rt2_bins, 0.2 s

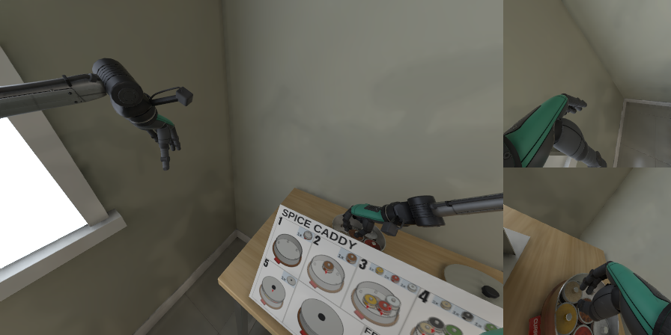R 424 -418 968, 4 1 -100, 93 35 4, 15, tips 16 31 125, 24 61 125, 7 61 125, -10 41 61, -22 40 56. L 554 151 1237, 0 0 -100, -100 0 0, 96, tips 15 12 123, 21 -106 124, 4 -106 125, -13 -107 122, -28 -104 102. Base. Camera 99 -13 1461, 84 -13 -53, -15 -99 0

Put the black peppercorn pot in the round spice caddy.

0 108 101 141 129 128 144 217 128 128 128 127 128 128 128 128 128 128 128 129 128 128 129 128 128 128 128 128 128 0 128 128 128 128 128 128 128 128 128 128 128 128 128 128 128 128 128 128
